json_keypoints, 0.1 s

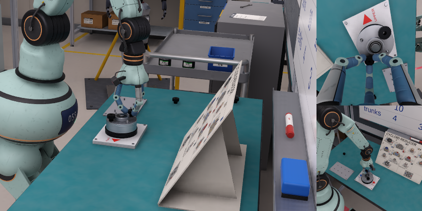R 300 -127 80, 0 0 -100, -64 77 0, 19, tips 0 -17 146, 15 9 146, -16 9 146. Base. Camera 662 -1606 656, -17 92 -34, 98 20 5
{"arm": {"points": [299.8, -127.2, 200.1, 312.5, -142.1, 80.1, 287.5, -111.7, 80.1], "thumb": [0.0, -17.1, 146.1], "index": [15.4, 8.8, 145.8], "middle": [-15.6, 9.5, 146.1]}, "base": [0.0, 0.0, 0.000]}

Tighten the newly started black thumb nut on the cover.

{"arm": {"points": [299.0, -126.4, 200.2, 301.7, -138.4, 80.2, 297.1, -114.1, 80.2], "thumb": [0.0, -7.6, 142.2], "index": [4.5, 2.9, 140.4], "middle": [-3.4, 1.5, 140.1]}, "base": [0.1, 0.0, 0.000]}
